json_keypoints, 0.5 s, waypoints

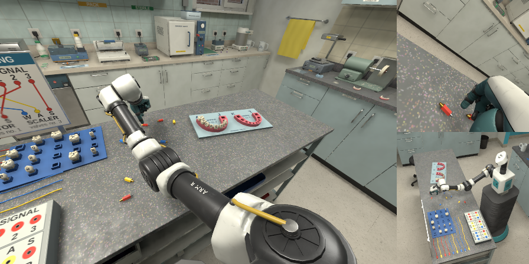R 698 -333 960, -8 -13 -99, 86 -51 0, 29, tips 15 16 124, 15 78 126, 6 44 74, -10 40 66, -21 39 59. Base. Head -46 35. Camera 100 -66 1385, 51 -58 -63, -71 -70 7
{"arm": {"points": [707.6, -317.1, 1078.6, 676.4, -320.2, 960.2, 719.0, -345.4, 960.0], "thumb": [15.4, 16.3, 124.4], "index": [14.9, 77.7, 125.5], "middle": [5.8, 43.8, 73.7], "ring": [-9.8, 40.3, 65.8], "little": [-21.0, 38.6, 59.1]}, "base": [0.0, 0.0, 0.000], "head": [-0.799, 0.618]}

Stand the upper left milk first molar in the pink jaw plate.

{"arm": {"points": [724.6, -266.6, 1073.7, 692.1, -268.0, 955.6, 731.5, -298.3, 955.6], "thumb": [15.4, 16.4, 124.4], "index": [15.0, 78.2, 125.8], "middle": [5.8, 43.9, 73.9], "ring": [-9.9, 40.0, 66.1], "little": [-20.8, 38.7, 59.2]}, "base": [-0.1, 0.1, 0.000]}
